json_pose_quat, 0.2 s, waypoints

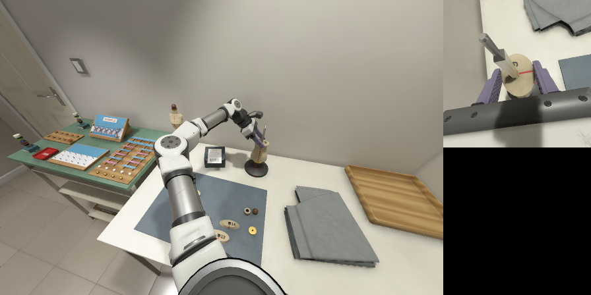R 855 -95 201, -8 -70 -71, -99 12 0, 52. Base. Head 9 40. Camera 254 13 651, 75 12 -65, 15 -99 0
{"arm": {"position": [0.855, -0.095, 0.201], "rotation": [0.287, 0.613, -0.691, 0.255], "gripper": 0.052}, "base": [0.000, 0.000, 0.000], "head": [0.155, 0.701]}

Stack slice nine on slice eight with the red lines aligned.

{"arm": {"rotation": [0.287, 0.614, -0.690, 0.253], "gripper": 0.070}, "base": [0.001, -0.001, 0.000]}
